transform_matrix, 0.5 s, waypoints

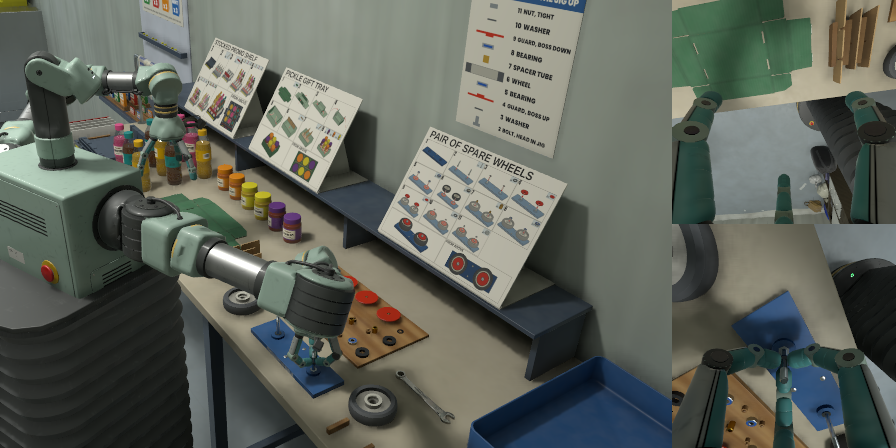R 261 -434 30, 0 0 -100, -14 99 0, 10, tips 0 -13 133, 11 6 133, -11 6 133. L 479 191 250, 0 0 -100, 0 -100 0, 142, tips 0 82 147, 71 -41 147, -71 -41 147. Base. Camera -640 -1026 923, 76 46 -46, 54 -84 4
right matrix: -0.990 -0.142 0.002 0.261 -0.142 0.990 0.002 -0.434 -0.002 0.002 -1.000 0.030; gripper: 0.010; thumb: 0.000 -0.013 0.133; index: 0.011 0.006 0.133; middle: -0.011 0.006 0.133
left matrix: 1.000 0.000 -0.002 0.479 0.000 -1.000 0.002 0.191 -0.002 -0.002 -1.000 0.250; gripper: 0.142; thumb: 0.000 0.082 0.147; index: 0.071 -0.041 0.147; middle: -0.071 -0.041 0.147
base: 0.000 0.000 0.000

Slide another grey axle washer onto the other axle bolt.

right matrix: -0.990 -0.141 0.003 0.261 -0.141 0.990 0.002 -0.434 -0.003 0.001 -1.000 0.015; gripper: 0.000; thumb: 0.000 -0.009 0.131; index: 0.006 0.003 0.130; middle: -0.006 0.004 0.130
